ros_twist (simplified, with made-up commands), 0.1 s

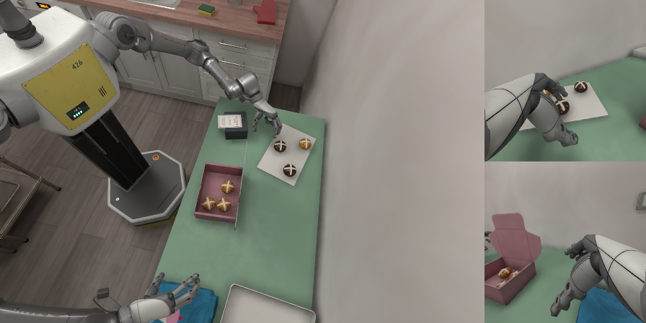R 696 -280 179, -6 70 -71, 87 39 31, 104, tips 9 -10 133, 25 112 135, 6 113 135, -11 113 131. L 649 387 114, 21 -41 -89, -97 -23 -12, 81, tips 11 -2 134, 26 -100 136, 7 -100 135, -11 -43 71. Base. Camera 829 -201 976, -19 41 -89, 85 52 6

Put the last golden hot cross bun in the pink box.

right_twist: {linear: {x: 0.000, y: 0.000, z: 0.000}, angular: {x: 0.00, y: 0.00, z: 0.00}}
right_gripper: {position: 0.104}
right_thumb: {thumb_x: 0.000, thumb_y: 0.000, thumb_z: 0.000}
right_index: {index_x: 0.000, index_y: 0.000, index_z: 0.000}
right_middle: {middle_x: 0.000, middle_y: 0.000, middle_z: 0.000}
right_ring: {ring_x: 0.000, ring_y: 0.000, ring_z: 0.000}
left_twist: {linear: {x: 0.185, y: 0.156, z: -0.027}, angular: {x: -0.04, y: 0.03, z: 0.38}}
left_gripper: {position: 0.081}
left_thumb: {thumb_x: 0.000, thumb_y: 0.000, thumb_z: 0.000}
left_index: {index_x: 0.000, index_y: 0.000, index_z: 0.000}
left_middle: {middle_x: 0.000, middle_y: 0.000, middle_z: 0.000}
left_ring: {ring_x: 0.000, ring_y: 0.000, ring_z: 0.000}
cmd_vel: {linear: {x: 0.000, y: 0.000}, angular: {z: 0.00}}
